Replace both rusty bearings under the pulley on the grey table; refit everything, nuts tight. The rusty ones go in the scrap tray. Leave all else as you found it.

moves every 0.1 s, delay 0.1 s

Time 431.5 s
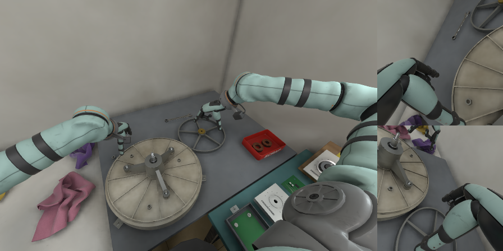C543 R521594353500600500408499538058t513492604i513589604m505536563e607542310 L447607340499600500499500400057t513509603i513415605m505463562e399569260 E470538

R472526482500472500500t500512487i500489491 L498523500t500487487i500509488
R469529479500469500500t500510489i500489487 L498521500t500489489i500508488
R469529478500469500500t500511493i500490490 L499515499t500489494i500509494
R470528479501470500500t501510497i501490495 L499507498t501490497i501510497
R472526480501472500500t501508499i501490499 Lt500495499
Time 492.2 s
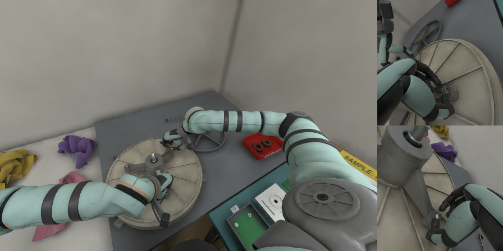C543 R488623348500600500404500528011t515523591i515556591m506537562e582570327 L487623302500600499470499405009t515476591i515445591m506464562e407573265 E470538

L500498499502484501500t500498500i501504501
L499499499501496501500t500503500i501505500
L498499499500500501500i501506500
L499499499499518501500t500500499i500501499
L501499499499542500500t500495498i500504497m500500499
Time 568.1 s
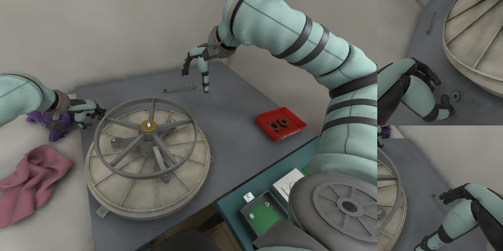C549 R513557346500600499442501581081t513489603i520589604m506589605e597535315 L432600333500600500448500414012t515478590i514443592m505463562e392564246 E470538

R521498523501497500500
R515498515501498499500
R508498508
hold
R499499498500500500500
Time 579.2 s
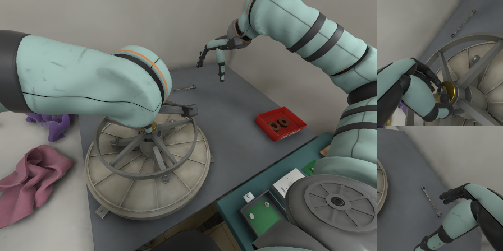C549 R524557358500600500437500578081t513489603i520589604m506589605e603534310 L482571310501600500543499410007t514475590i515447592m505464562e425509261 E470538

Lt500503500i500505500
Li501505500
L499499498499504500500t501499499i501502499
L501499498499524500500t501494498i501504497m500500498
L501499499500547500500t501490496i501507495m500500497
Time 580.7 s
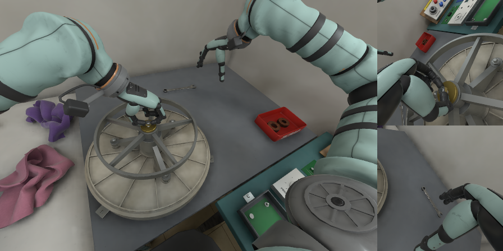C549 R524557358500600500437500578081t513489603i520589604m506589605e603534310 L483571311500600500402500482004t516474590i516451592m505464557e409548263 E470538

L499499498500477501500t499503500i499498499e489498493
L498498498500453501500t499505500i499494499m500500501
L498498498501444500500t499503500m500500503e484475488
L499498498501442500500t499500500m500500503
L500498498500442500500m500500503
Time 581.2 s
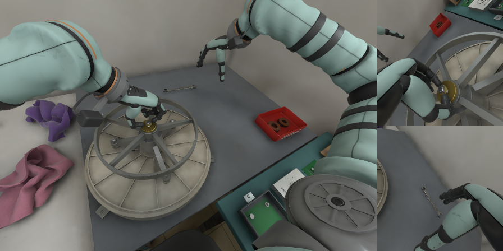C549 R524556358500600500437500578081t513489603i520589604m506589605e603534310 L483570311499600500422500438011t515479590i515445591m505464559e404542259 E470538

L500498498500442500500
L500498498500441499500
L499498498500441500500t500497500i500503500m500500501
L499498497500441500500t500495500i500505500
L500498497501446501500e558462502
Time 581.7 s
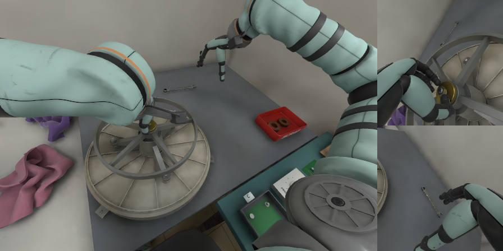C549 R524556358500600500437500578081t513489603i520589604m506589605e603534310 L483570310500600499522499402010t514477590i514445591m505464562e419514260 E470538

L500497498501466501500t500499500i500505500
L500498498t500503500i500505500
Li500505500
L498499498499504500500t500499499i500502499
L500499499499525500500t501494498i501504497m500500498
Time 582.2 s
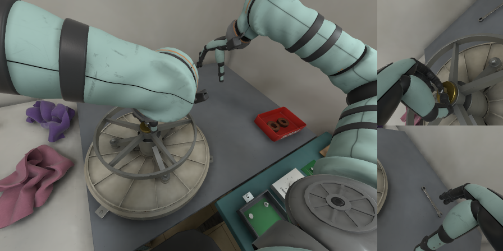C549 R523557358500600500437500578081t513489603i520589604m506589605e602534310 L482571310500600501568501426006t514476591i515451592m505464562e434504260 E470538

L502499499500547500500t501491496i501506495m500500497
L500499499500556499500i501507496
L500498499500558499500t501492497i502509495m500500497
L500498499500558499500m500500497
L501499499500558499500e473556496
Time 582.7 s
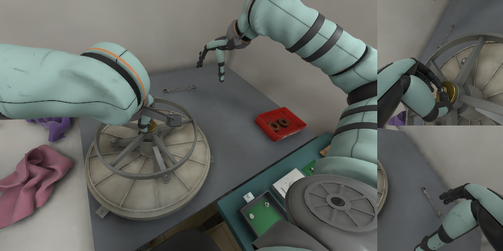C549 R524557358500600500437500578081t513489603i520589604m506589605e603534310 L483571310500600499492499400003t515473590i515451591m505464559e411523260 E470538

L501499499501558499500m500500497
L501499499500558499500t501494498i501507497m500500498
L501499499500558500500t500498499i500502499m500500501
L501499499500555499500t500501500i500499500
L501498498500534498500t500502500i500499500
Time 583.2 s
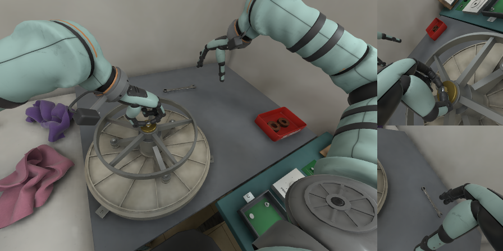C549 R524557358500600500437500578081t513489603i520589604m506589605e603534310 L483571311499600500407499463003t515473590i516451592m506464556e406546261 E470538

L501498498500512499500t500502500i500498500
Lt500503500i500498499
Lt499504501i499496500
Lt499503500i499496500m500500501
L499499499500496500500t499500500m500500503
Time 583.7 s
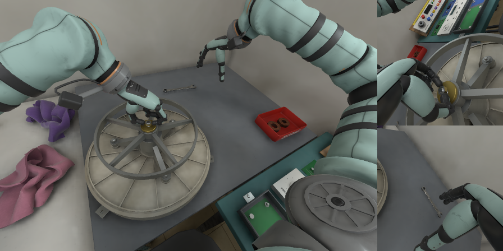C549 R524557358500600500437500578081t513489603i520589604m506589605e603534310 L484571311501600500400501493009t515477590i516448591m505464557e410548263 E470538

L499499499500475501500t500499500i499498500m500500504e489497493
L498499499500452501500
L498498498500443500500m500500502
L499497497501443499500e494466492
L500498497501443499500
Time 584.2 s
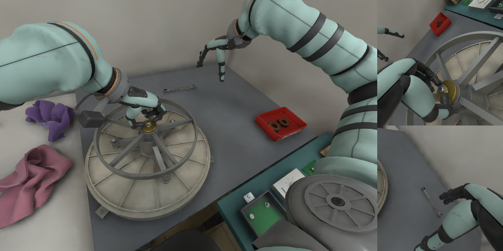C549 R524557358500600500437500578081t513489603i520589604m506589605e603534310 L483571311499600500422499437011t514477591i514444592m505464561e404541259 E470538

L500499498500442500500
L499498499500441500500
L499498498500441500500t500497500i500503500
L500498497500441500500t500495500i500505500
L500497497500445500500
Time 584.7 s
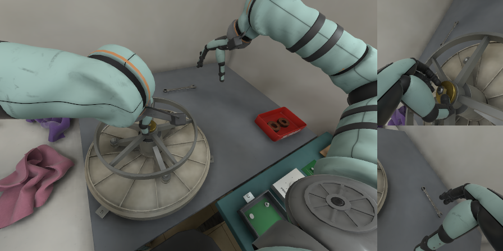C549 R524557358500600500437500578081t513489603i520589604m506589605e603534310 L482571310500600500521500402010t514477591i514445592m505464562e418514260 E470538

L500497498501466501500t500501500i501505500
Lt500503500i501505500
L498499498499498500500i500503500
L498499498499504499500t500498498i500503498
L500499499500525500500t501493497i501505496m500500498
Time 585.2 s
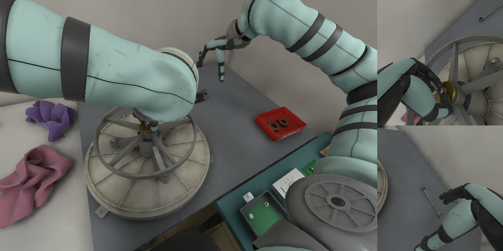C549 R523557358500600500437500578081t513489603i520589604m506589605e602534310 L482571310500600500568500427006t514476591i515451592m505464562e435503260 E470538

L501499499500547500500t501490496i501507495m500500497e448538503
L501498499500556499500t501492497
L500498499500558499500t501492497i502509495m500500497
L500498499501558500500i502509496
L501498499501558500500m500500497
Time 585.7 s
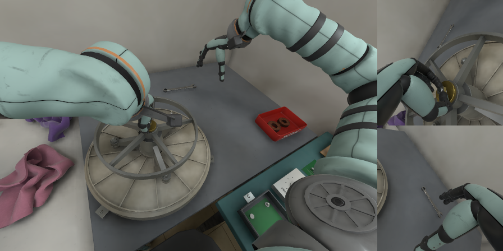C549 R524556358500600500437500578081t513489603i520589604m506589605e603534309 L483571310500600499492499400002t515472590i515452591m506464558e412522259 E470538

L501498499500558499500e487550500
L501498499500559499500t501494498i501507497
L501498499500559499500t501498499i500502499m500500501
L501498499500555499500t500500499i499499500
L501498498501533499500t500501499i500499499
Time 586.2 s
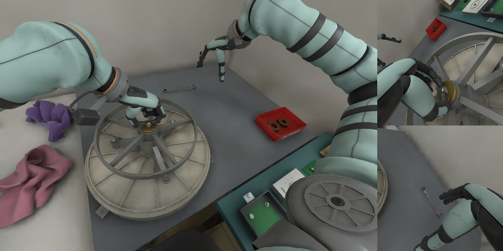C549 R524557358500600500437500578081t513489603i520589604m506589605e603534310 L483571311500600499407500463002t515473590i517452592m506464556e406546261 E470538

L500499498501507500500t500502499i500499499
L499499498500477501500t500502500i500498500
L498499498500453501500t499505501i499496500e481485487
L498498498500444501500t499503500i499496500m500500501
L499498498500442500500t500501500i499496500m500500503
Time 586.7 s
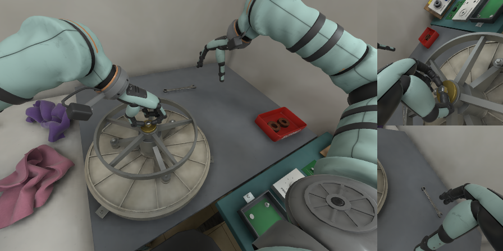C549 R524557358500600500437500578081t513489603i520589604m506589605e603534310 L483571311499600500410499456008t515476590i516448592m506464557e405544260 E470538

L500498498501442499500t500499500m500500504e509459499
L500498498501442500500
L499498498500441500500i499499500m500500502
L499498498500441500500t500498500i499503500m500500502
L500498497500441500500t500495500i500505500
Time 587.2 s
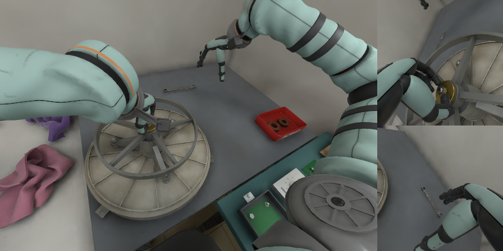C549 R524557358500600500437500578081t513489603i520589604m506589605e603534310 L483571310500600500499499400011t514477590i515444592m506464561e413519259 E470538

L500498497501445501500
L500497498501466501500i500505500
Lt500503500i501505500
L498499498499498500500i501505500
L498499498499504500500t501499499i501503498m500499499
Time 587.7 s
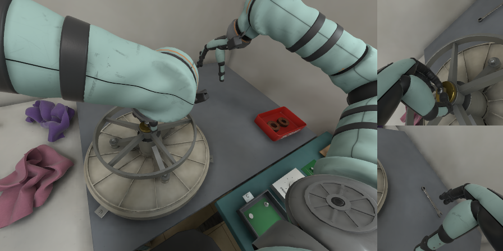C549 R523557358500600500437500578081t513489603i520589604m506589605e602534310 L482571310500600501567501426004t514474591i515450592m506464562e435502260 E470538

L501499498500525500500t501494497i501505496m500500498
L502499499500547500500t501490496i501507495m500500497e447539504
L500499499500556499500t500493497m500500497
L499498499500558499500t501493498i502509495m500500497
L500498499500558500500i502509495m500500497
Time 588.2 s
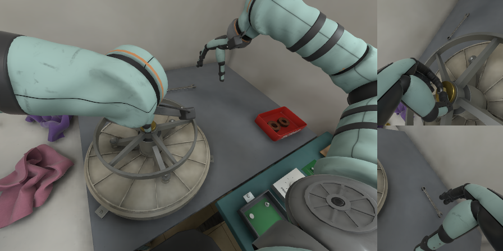C549 R524556358500600500437500578081t513489603i520589604m506589605e603534310 L483571310500600499514500401003t515473589i515452591m506464559e417516260 E470538

L501498499501558499500t501492497
L501498499500558499500m500500497
L500498499500558499500t501494498i501507497m500500498
L501498499500559499500t500498499i500503499m500500501
L501499499500555499500t500501500i500500499
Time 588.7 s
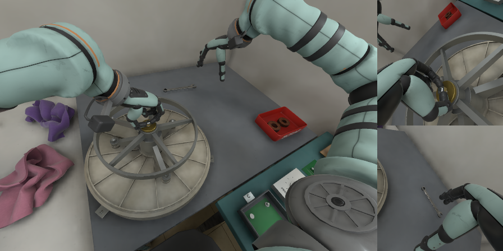C549 R524556358500600500437500578081t513489603i520589604m506589605e603534309 L483571310499600500418499443002t515472590i517452592m506464555e404541259 E470538

L501499499500534499500t500502500i500499499
L500498499500507499500t500502500i500498500
L499499498500477500500t500503500i500498500e490497493
L498499498500453501500t499504500i499496500
L498498498500444501500t499502500i499495500m500500501e485472487
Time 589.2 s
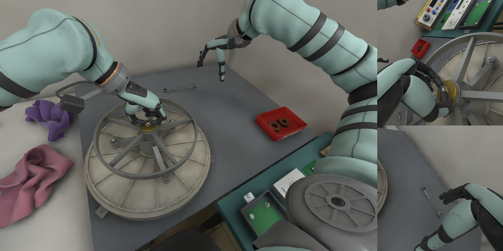C549 R524557358500600500437500578081t513489603i520589604m506589605e603534309 L483571311500600500403500476006t515475590i516449592m506464557e407546261 E470538

L499498497501442500500i499496500m500500503
L500498498501442500500i499498500m500500504
L500498499500442499500
L499498498500441499500m500500502
L499498497500441500500t500498500i500503500m500500502
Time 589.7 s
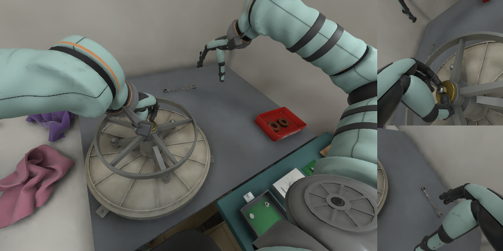C549 R524557358500600500437500578081t513489603i520589604m506589605e603534310 L483571311500600500477499403011t514478590i515445592m506464561e408524259 E470538

L500498497500441501500t500495500i500505500
L500498498501445501500i500505500
L500497498501466501500i501505500
Lt500503500i500505500
Lt500503500i500501500
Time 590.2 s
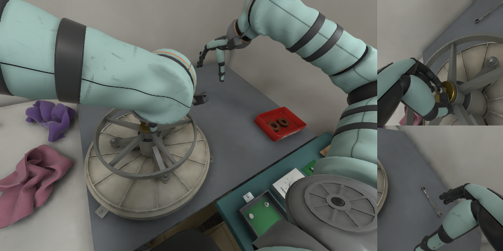C549 R523557358500600500437500578081t513489603i520589604m506589605e602534310 L482571310499600501567501425004t514474590i515450592m506464563e435502259 E470538

Lt501499499i501503498m500500499
Lt501493498i501506496m500500497
L501498498500499500500t501490496i502508495
L501499499500513500500m500500497e483513504
L501499499499537499500t501491496i502509495m500500497
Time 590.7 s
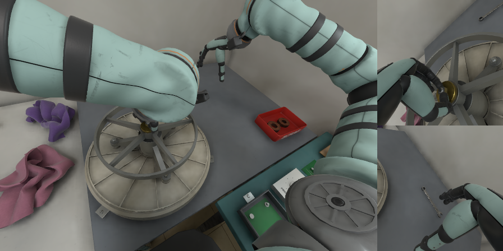C549 R524557358500600500437500578081t513489603i520589604m506589605e603534310 L482571310499600500568501427003t515473590i516452591m506464560e436501259 E470538

L500499499499553499500t501492497i501510495
L500499500500558499500m500500497
L500498500501559499500
L500498499501559500500
L500499499501558500500t502492496m500500498
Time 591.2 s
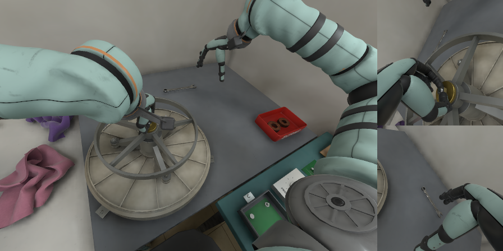C549 R524557358500600500437500578081t513489603i520589604m506589605e603534310 L483571310500600499481499402002t514473590i516452592m506464556e409524259 E470538

L501499499500558499500
L500499499500559499500t501496499i501505498m500500499e505541509
L501498499500559499500t499500500i500500501m500500501
L501498499500545499500t499501500i500499500
L500499498500521499500t499502500i499499500
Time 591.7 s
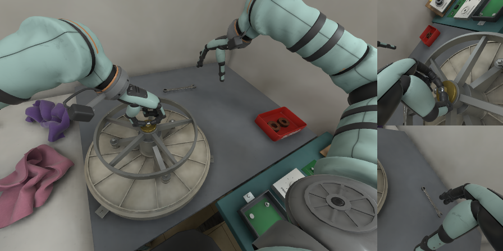C549 R524557358500600500437500578081t513489603i520589604m506589605e603534310 L483571311499600500403499474003t515473590i516452592m506464554e407545261 E470538

L499499498500491500500t500502499i500498499
L498499499500463501500t499503500i500497499
L498499498500447501500t499504500i499493499m500500503e482478486
L499498497501443500500t500502500i499495500m500500505
L500498498501442499500t501500500m500500505
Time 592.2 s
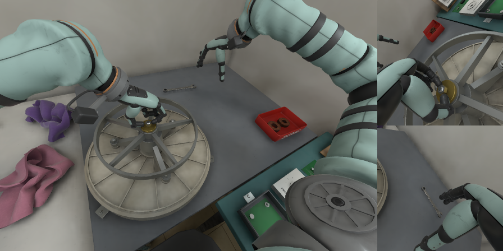C549 R524557358500600500437500578081t513489603i520589604m506589605e603534310 L483571311499600499416499446009t514477590i515447591m506464556e404541259 E470538

L500498498500442499500m500500504
L499498498500442500500
L499498498500441500500
L499498498501441500500t500495500i500505500
L499498498500441501500
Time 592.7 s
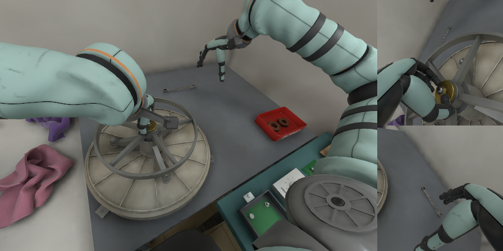C549 R524557358500600500437500578081t513489603i520589604m506589605e603534310 L483571310500600499510499401011t515477590i515444591m506464562e416515259 E470538

L500498497500454501500i500505500
L500497498501479501500t500502500i501505500
L499498499500495500500i501505500
Lt500500499i500501499
L500499498500513500500t500495498i500503497m500500498e484512504
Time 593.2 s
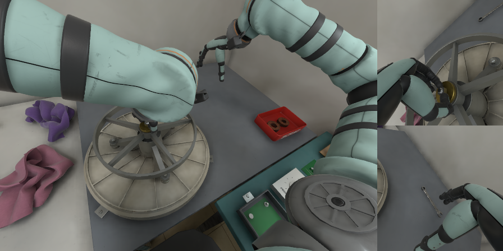C549 R523557358500600500437500578081t513489603i520589604m506589605e602534310 L482571310500600500568501426006t514476590i515451592m506464562e436501259 E470538

L501499498500537500500t501491497i501506496m500500497
L500499499500553500500t501492497
L500498499500558499500t501492497i502509496m500500497
L500498499500558499500
L501499499500558500500i502510495m500500497
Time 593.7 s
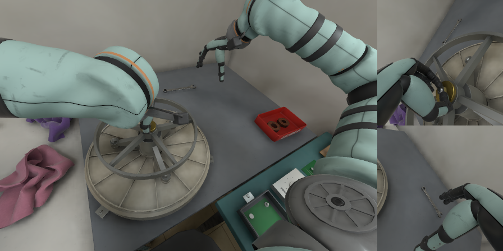C549 R524557358500600500437500578081t513489603i520589604m506589605e603534310 L483571310500600500504500400003t515473590i516451591m506464559e414518259 E470538

L501499499500559500500
L501498499500558499500t500492496m500500497
L501498499500558499500t500496498i499505497m500500499e504542509
L501498499500559499500t501500500i499500500m500500501
L501498499501546499500t501501500i500499500m500500502
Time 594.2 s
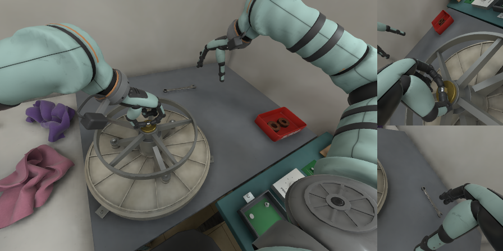C549 R524557358500600500437500578081t513489603i520589604m506589605e603534310 L483571311499600499412499453002t514472590i518452592m506464555e405542259 E470538

L500498498501521499500t500502500i500499500
L499499498500491500500t499502500i500498499
L499499498500463501500t499503500i500498499
L498498498500447501500t500504500i499494499m500500502
L498498498501443500500t500502500i498495500m500500504
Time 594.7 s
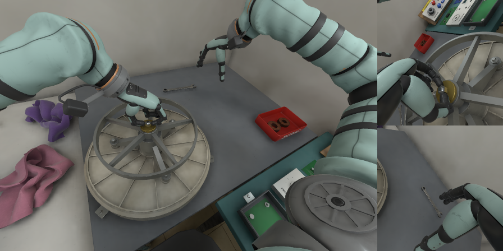C549 R524557358500600500437500578081t513489603i520589604m506589605e603534309 L483571310500600500406499466007t514476590i517449591m506464557e406544260 E470538

L499499498501443500500m500500504e505461496
L500499498500442499500t500499500m499500503
L500498498500441499500
L499498498500441500500i499500500m500500501
L499498498500441501500t501495500i500504500
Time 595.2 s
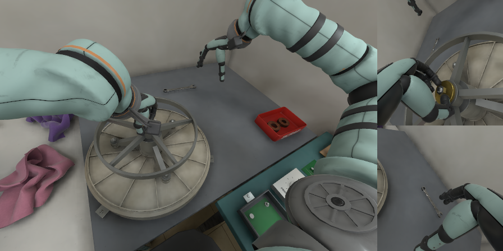C549 R524557358500600500437500578081t513489603i520589604m506589605e603534310 L483571310500600499488499401011t514477590i515444591m505464561e411520258 E470538

L500498497500442501500
L500497497501455501500t500496500i500504500
L499497498501478501500t500502500i501504500
Li501504500
Lt500503500i501504500
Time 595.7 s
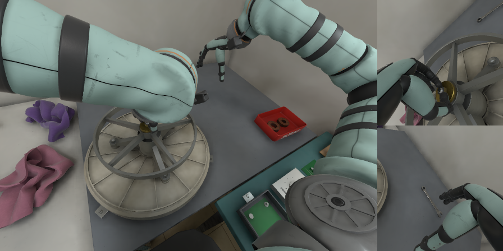C549 R523557358500600500437500578081t513489603i520589604m506589605e602534310 L482571310500600501567501426005t515474590i515449591m506464562e435501259 E470538

L500499499499513500500t500501500i500501500
L502499499499537500500t500496499i500502499
L501499499500553499500t501493498i501505497m500500498
L499499499500558499500t501491496i502508495m500500497
L499498499500558500500e448558496
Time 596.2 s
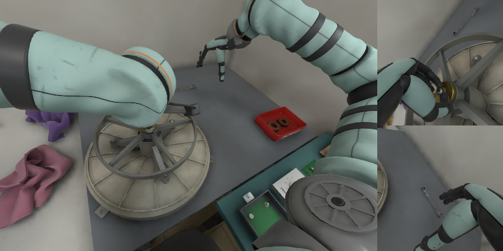C549 R524557358500600500437500578081t513489603i520589604m506589605e602534310 L482571310500600499526499403004t515474590i516451591m506464561e421510259 E470538

L500498499501558500500t500492497i500509496m500500497
L501499499500558499500i500509495
L501499499500558499500m500500497
L500499500500558499500t500496498i501505497m500500499
L500499499499558499500t500500499i501500500m500500502
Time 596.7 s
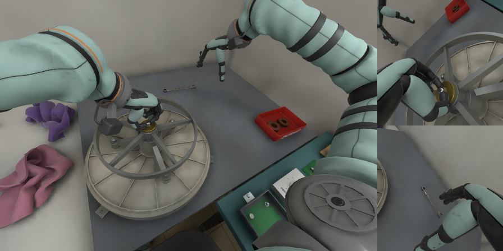C549 R524557358500600500437500578081t513489603i520589604m506589605e603534310 L483571311499600500424499435003t515473590i516451592m506464557e403537258 E470538

L501498499499546498500t500501500i500499500m500500502
L501498499500522498500t500502500i501499500
Lt500503500i500498499
Lt499503500i500497499
Lt499503500i499496499
